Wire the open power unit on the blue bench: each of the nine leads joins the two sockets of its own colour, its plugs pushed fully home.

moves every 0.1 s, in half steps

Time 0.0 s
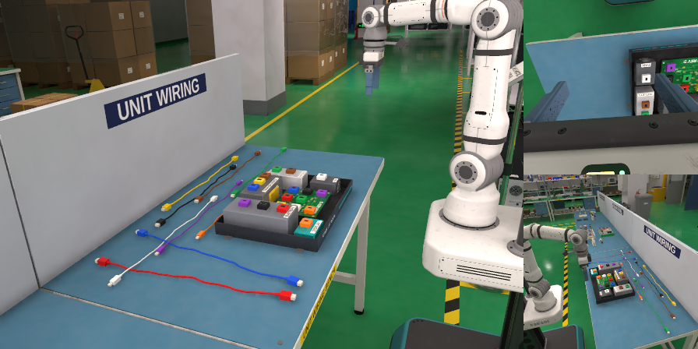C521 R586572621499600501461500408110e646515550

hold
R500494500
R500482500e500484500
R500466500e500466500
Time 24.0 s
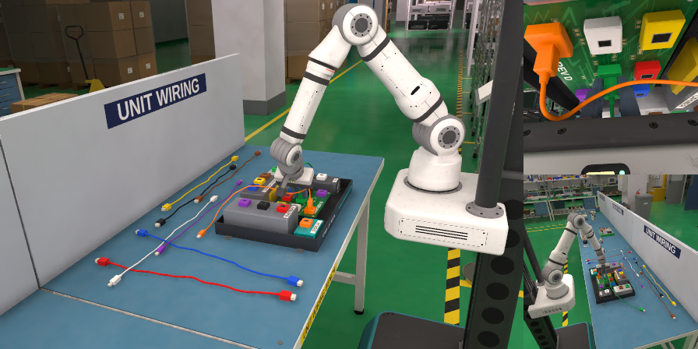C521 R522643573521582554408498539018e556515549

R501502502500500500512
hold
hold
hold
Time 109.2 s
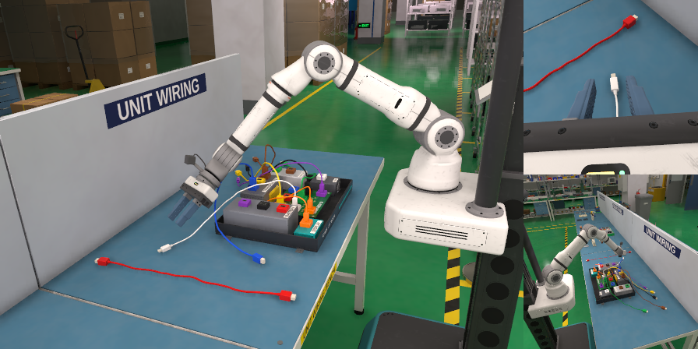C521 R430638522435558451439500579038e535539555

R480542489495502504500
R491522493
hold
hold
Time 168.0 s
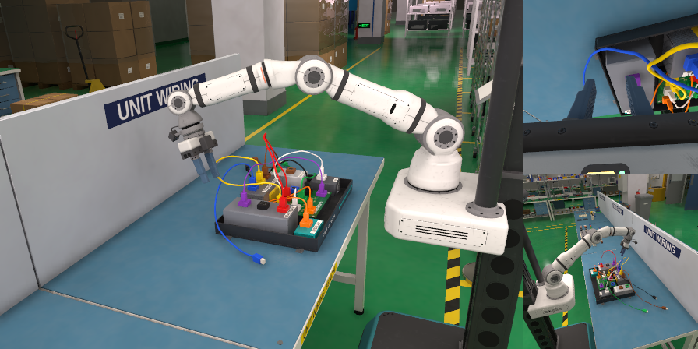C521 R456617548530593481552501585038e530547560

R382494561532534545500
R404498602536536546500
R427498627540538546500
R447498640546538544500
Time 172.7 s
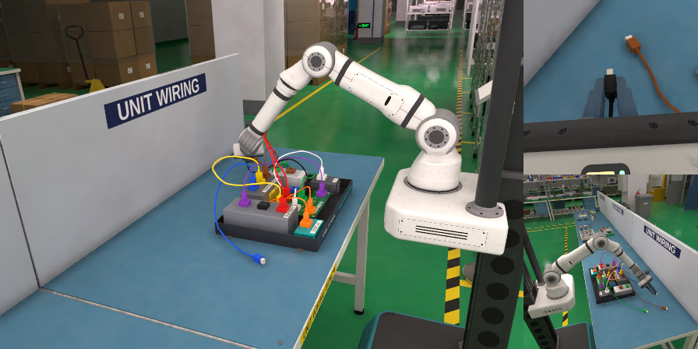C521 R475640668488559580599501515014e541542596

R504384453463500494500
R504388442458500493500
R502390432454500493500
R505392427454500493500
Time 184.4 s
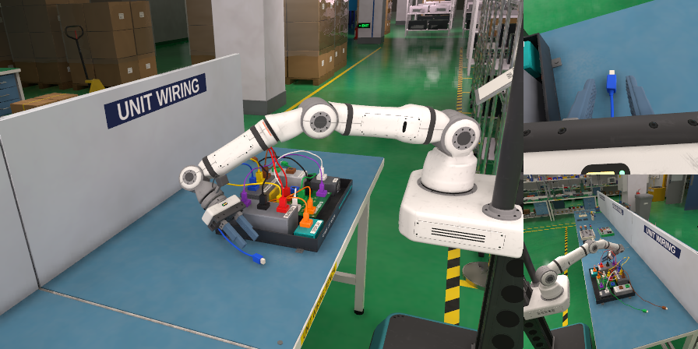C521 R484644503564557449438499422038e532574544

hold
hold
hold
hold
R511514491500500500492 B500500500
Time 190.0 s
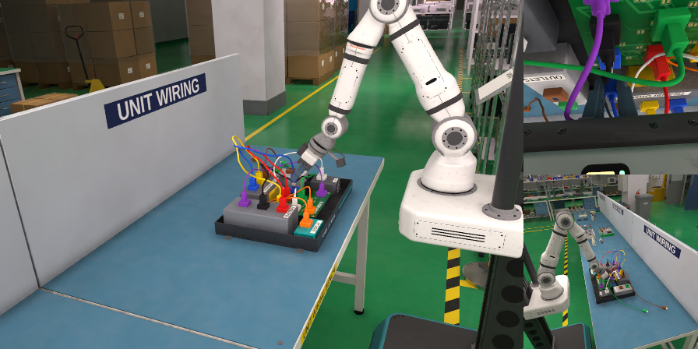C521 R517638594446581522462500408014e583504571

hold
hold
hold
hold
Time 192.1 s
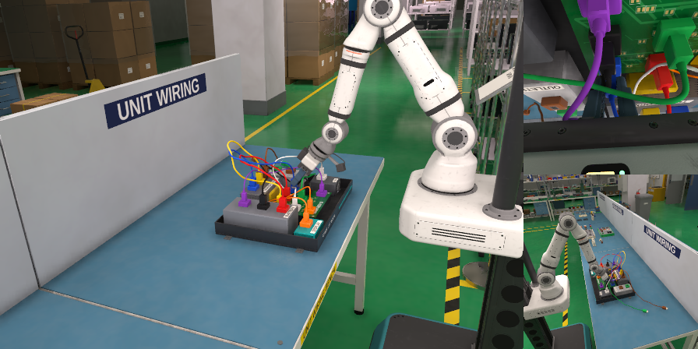C521 R517641594445581522461499408014e579506572

hold
hold
hold
hold
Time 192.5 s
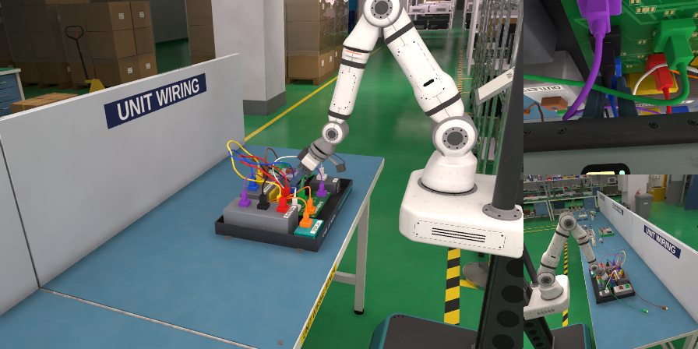C521 R517641594445581522461500408014e578506572

hold
R500520500
R500528500
hold
hold
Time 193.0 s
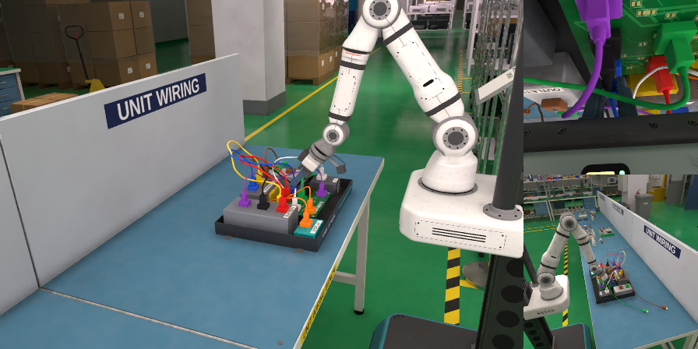C521 R517642594444580523461500408014e577507572

R498514501
R499506503
hold
R500504500
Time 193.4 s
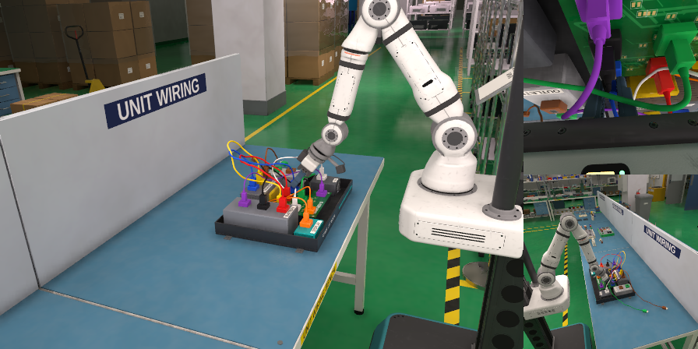C521 R517643594446581522461500408014e577507572

hold
hold
R500500500500500500500
hold
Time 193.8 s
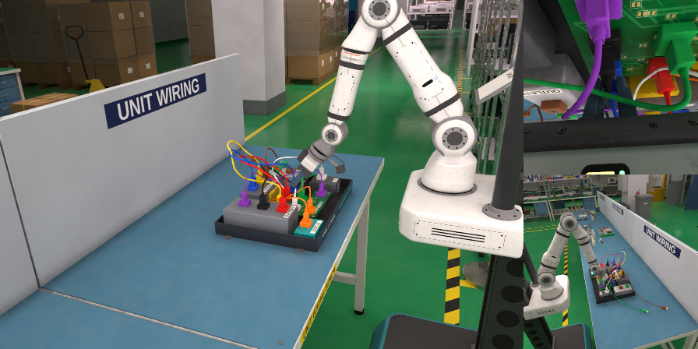C521 R517643594446581523461500408014e577507572

hold
hold
R500500500500500500516
hold
hold
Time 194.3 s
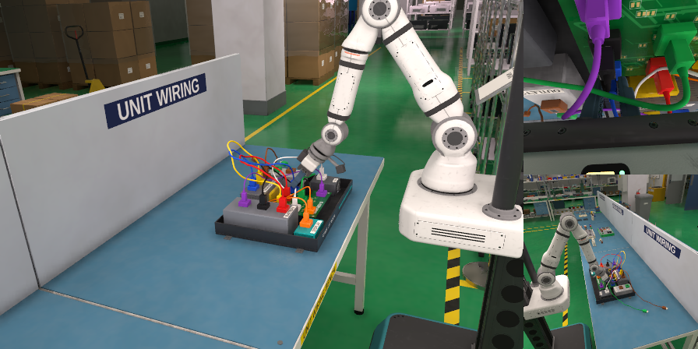C521 R517642594446581523461500408018e578507572

hold
hold
hold
R499502503
R508480499501496502500
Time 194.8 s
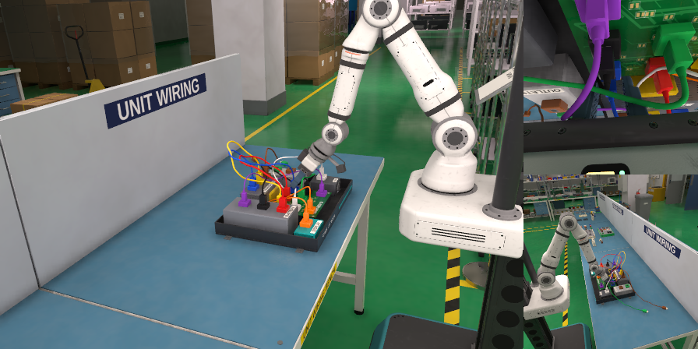C521 R518642593446581523461500408029e578507572

R524450495504490505500
R525414507516474507500
R517388525529454503508
R498382548542440498500
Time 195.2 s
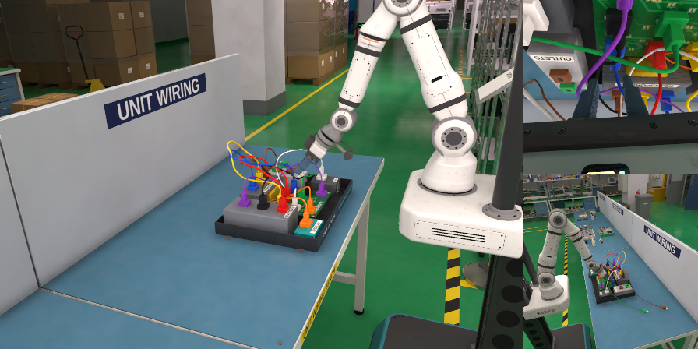C521 R521630594441578521473506404030e595498569

R484392561551438492500
R473406567556440488500
R472418568560442482500
R473430572563446479500
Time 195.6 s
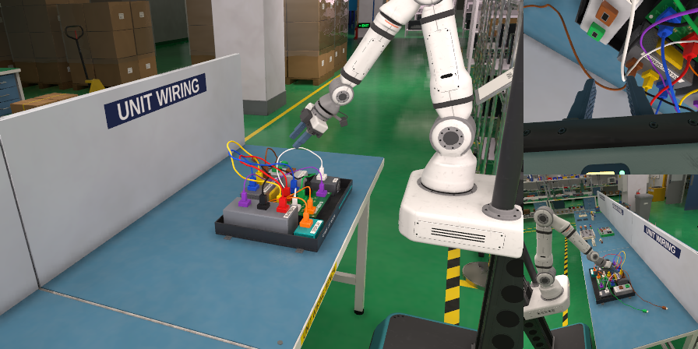C521 R518607608437574523520545413038e609494567

R470440575564448476500
R470450579564452472500
R469456584563456468500
R469464588564458465500
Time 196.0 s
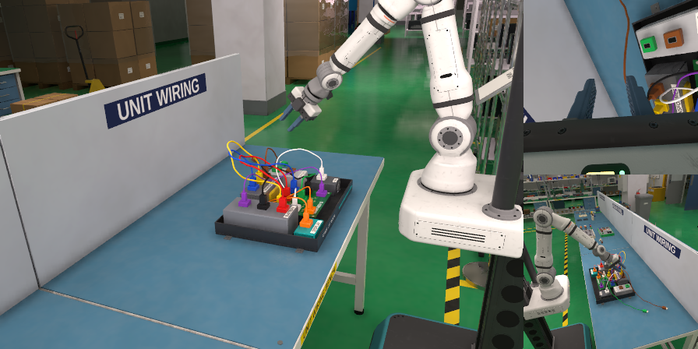C521 R512597623442573535556567452038e608494568

R466474592565460465500
R465486594565462463500
R463496595564462461500
R464510597562464457500
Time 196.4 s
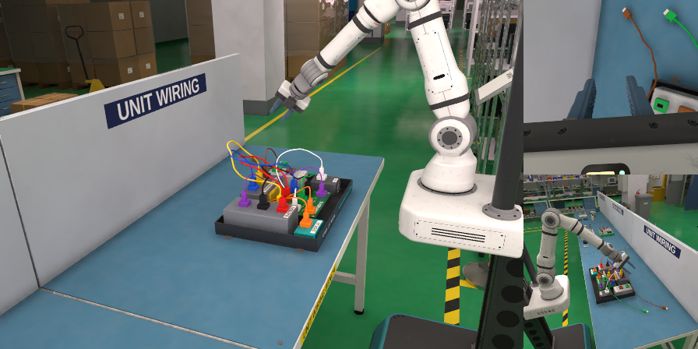C521 R505594642449568552580560500038e599497574

R462526598562464455500
R461546596559466454500
R461564596555468456500
R462584591539478464500
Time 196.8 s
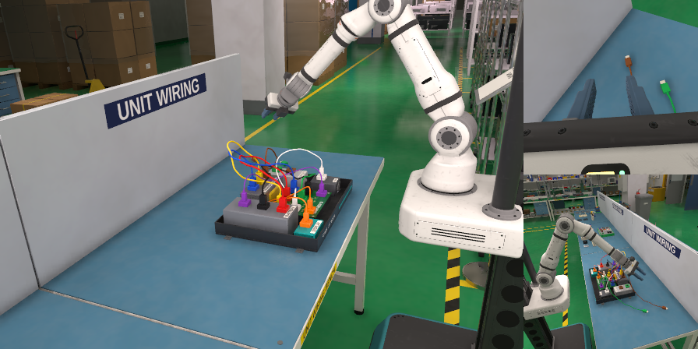C521 R498602662455559568589523539038e584507585

R466600585521490476500
R467610578507498486500
R470614575504502490500
R472616568503502492500
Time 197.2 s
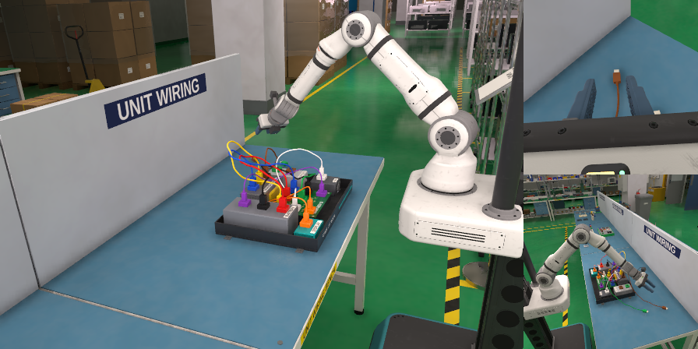C521 R491622678460557572589506544038e569524599

R474614563504500494500
R478598552505500496500
R485578537503500497500
R490548517
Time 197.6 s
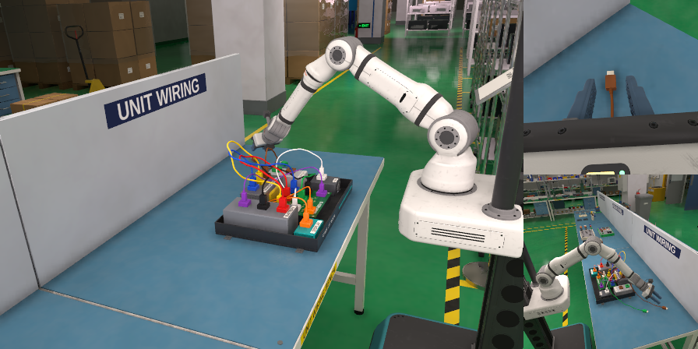C521 R486641689463556574590501545038e560541608

R498520505
hold
hold
hold
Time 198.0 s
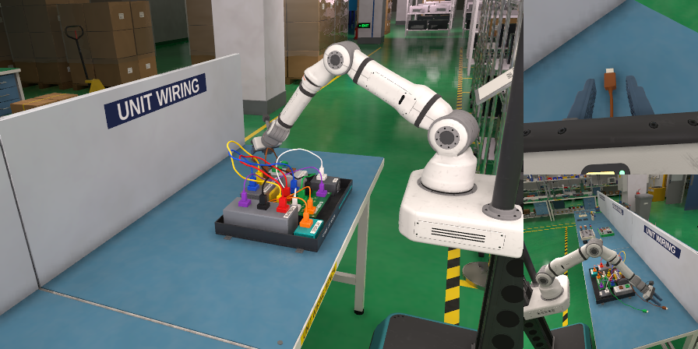C521 R486644690463556574590501544038e559544609

R491514515500502500494
R484528528500504500500
R481542534500504500500
R485542526
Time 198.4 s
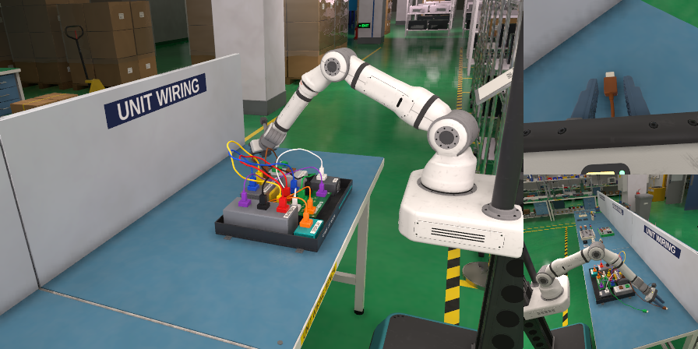C521 R483649695464557574590501543032e557550612

R491536515500502500500
R497528508
R499514503
hold
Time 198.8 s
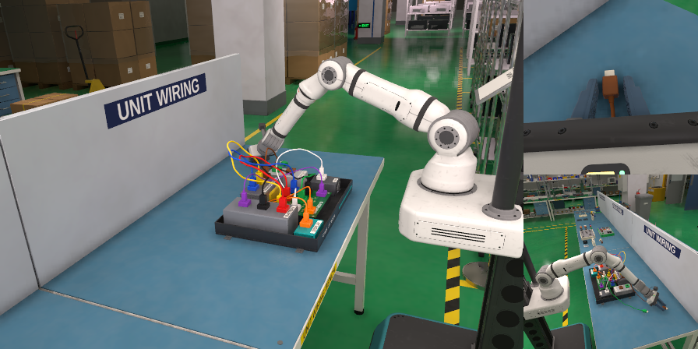C521 R482654697465556575591501542032e555556613

hold
R500506500500500500468
hold
hold
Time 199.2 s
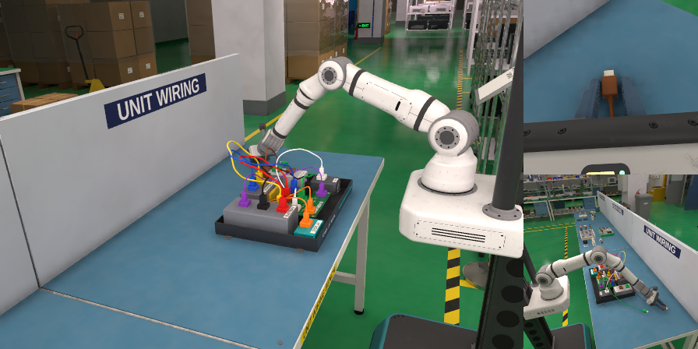C521 R482654697465556575591501542026e555556613

hold
hold
hold
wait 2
R503474486
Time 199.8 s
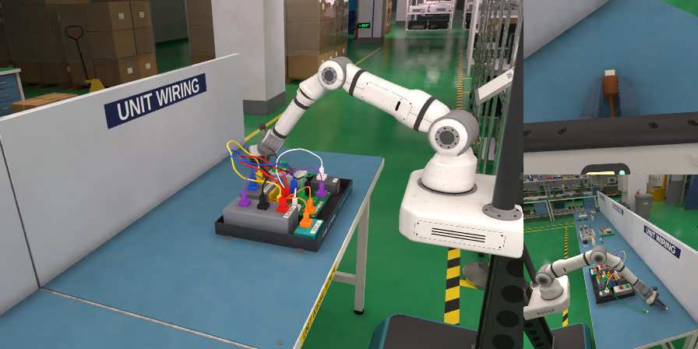C521 R482654697465556575591501542018e555556613

R511444468500506500500
R528414441500524500500
R548414422500542500500
R559426411493554499500
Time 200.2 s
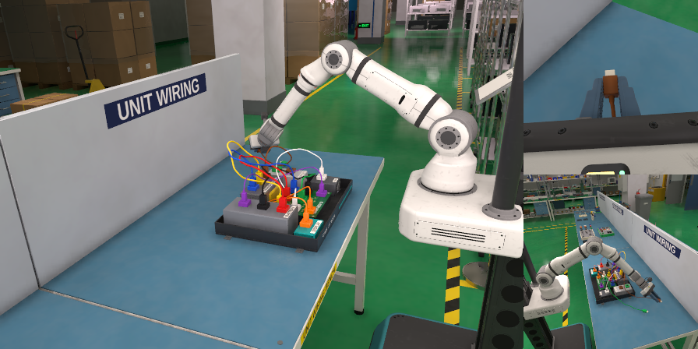C521 R488639684479556580597502524018e556542604

R565444411483556496500
R561462417468550496500
R553476424454544497500
R545482430442538502500
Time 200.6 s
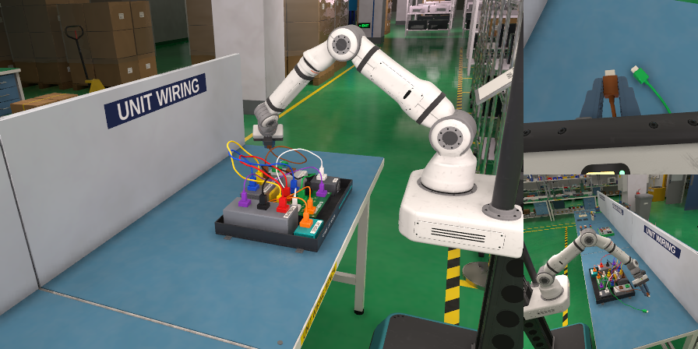C521 R499632670503571570600502495018e559531595

R541482427436536507500
R542482422431534511500
R540478419427532517500
R539476415423528523500
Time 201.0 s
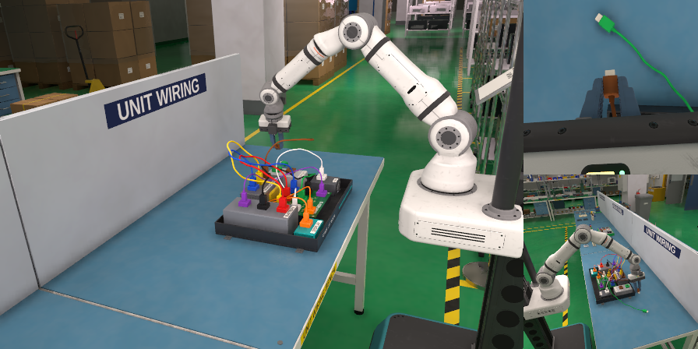C521 R507629655508595530596501471018e568523595

R537474411420522526500
R539472404419514529500
R536474399420506531500
R534490393420500533500
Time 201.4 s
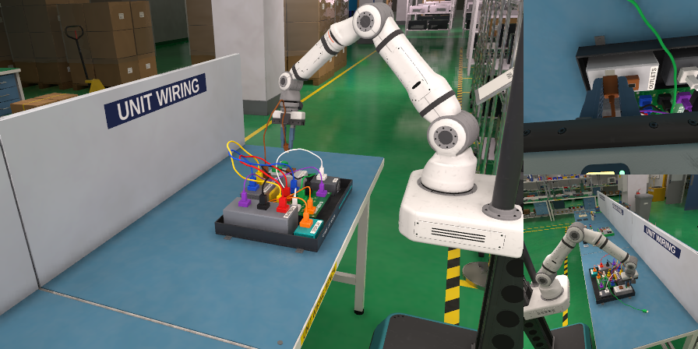C521 R514624636490597477592500461018e579516599

R526508394426500530500
R511532422452500520500
R500544452480500508500
R497534477
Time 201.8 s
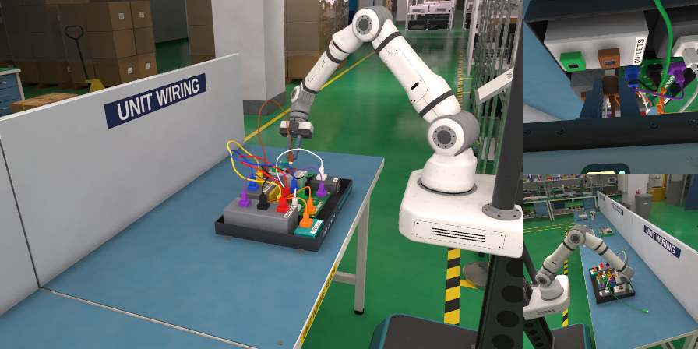C521 R517630620477581446592500462018e580519604

R499514492
hold
hold
hold
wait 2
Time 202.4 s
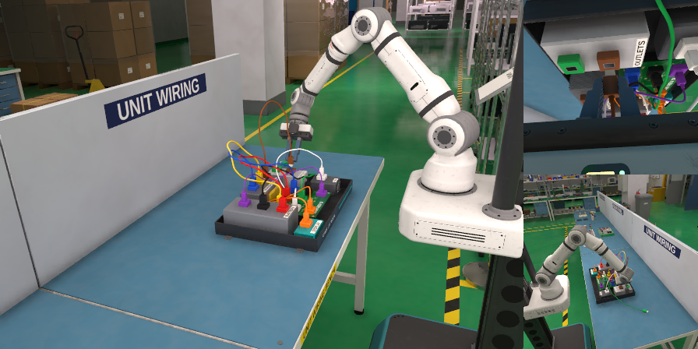C521 R517630619477581446592500462018e579519604

R500506500499500503500
R500512500497500503500
R500516500
R498516501
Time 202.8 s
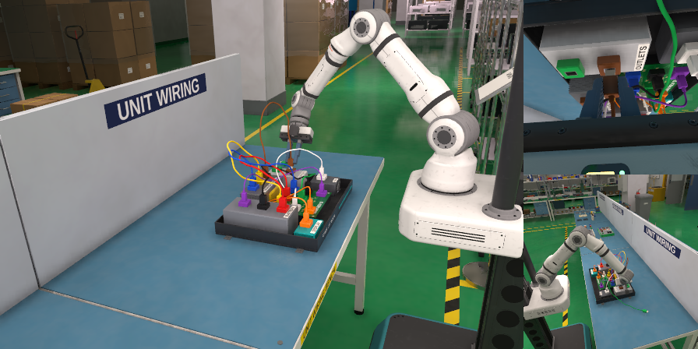C521 R517633619476580445592501462018e579520606

R500516500
R500516500
R500514500
hold
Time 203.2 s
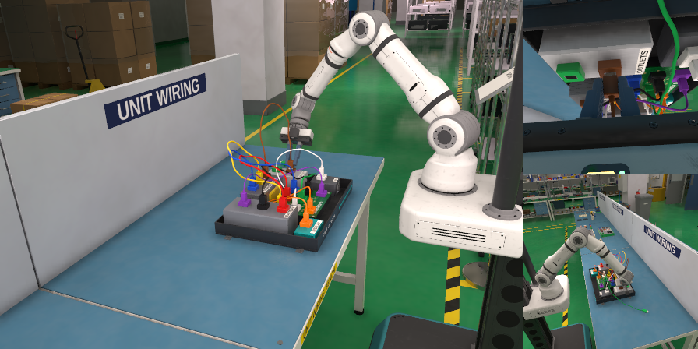C521 R517634619476580445592502462018e578522607

R500510500502500499500
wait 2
R500520500
R500526500
R500526500
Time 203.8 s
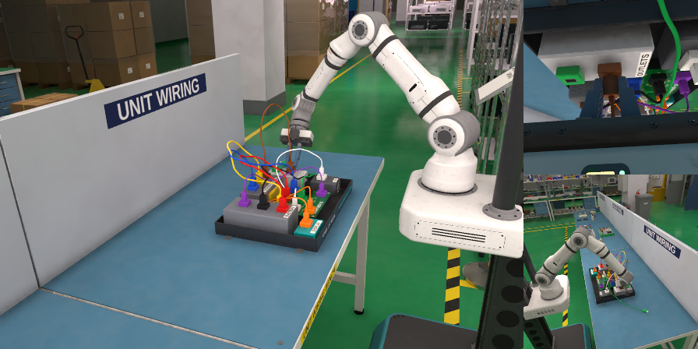C521 R517635619475579444592502462018e577522607

hold
R500512500
R500506500
R500504500
hold
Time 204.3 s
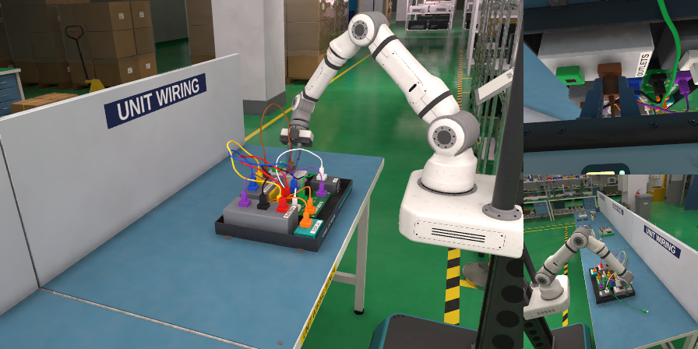C521 R517635619476580445592502462018e577522607

hold
R500500500500500500500
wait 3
R500500500500500500512
hold
hold
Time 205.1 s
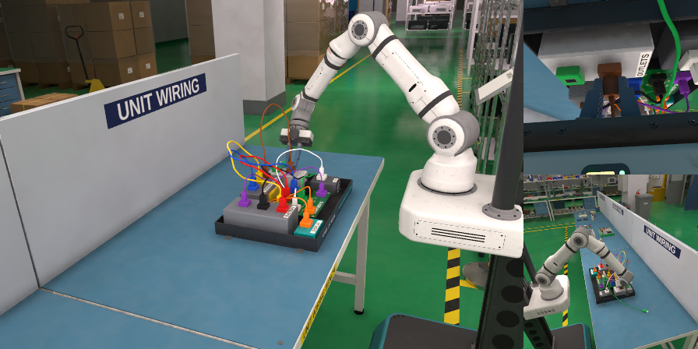C521 R517635619476580445592501462023e577522607

hold
hold
hold
R503490507
R510468524502500499500
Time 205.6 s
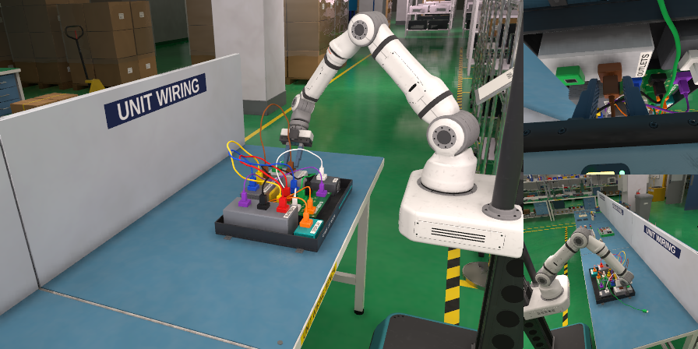C521 R517635620476580445592501462030e578522607

R520450550513500495507
R534446579539500484500
R542452602561500475508
R547466610574500470500
